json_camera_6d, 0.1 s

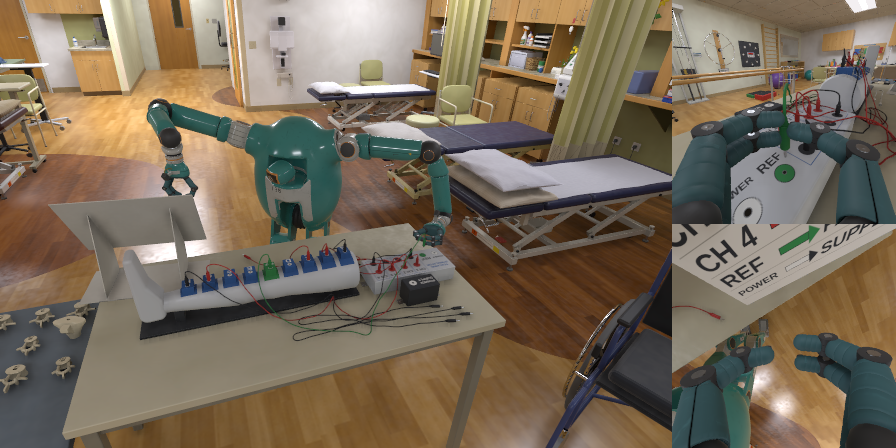R -582 -98 1485, 0 87 49, -98 -9 15, 19, tips 0 -18 130, 12 17 131, -12 18 130. L 339 66 1501, -53 39 -75, -85 -21 49, 3, tips 0 11 129, 12 -8 130, -12 -9 131. Base. Camera 912, 2 -87 -49
{"right": {"position": [-0.582, -0.098, 1.485], "rotation": [-0.177, 0.485, -0.856, -0.984, -0.090, 0.153], "gripper": 0.019, "thumb": [0.000, -0.018, 0.130], "index": [0.012, 0.017, 0.131], "middle": [-0.012, 0.018, 0.130]}, "left": {"position": [0.339, 0.066, 1.501], "rotation": [-0.036, -0.897, -0.441, -0.847, -0.207, 0.490], "gripper": 0.003, "thumb": [0.000, 0.011, 0.129], "index": [0.012, -0.008, 0.130], "middle": [-0.012, -0.009, 0.131]}, "base": [0.000, 0.000, 0.000]}

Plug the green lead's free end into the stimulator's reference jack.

{"right": {"position": [-0.582, -0.098, 1.485], "rotation": [-0.177, 0.486, -0.856, -0.984, -0.090, 0.153], "gripper": 0.019, "thumb": [0.000, -0.019, 0.130], "index": [0.012, 0.017, 0.131], "middle": [-0.012, 0.018, 0.130]}, "left": {"position": [0.338, 0.073, 1.506], "rotation": [-0.023, -0.898, -0.440, -0.854, -0.211, 0.476], "gripper": 0.000, "thumb": [0.000, 0.000, 0.123], "index": [0.012, 0.001, 0.126], "middle": [-0.012, 0.001, 0.126]}, "base": [0.000, 0.000, 0.000]}
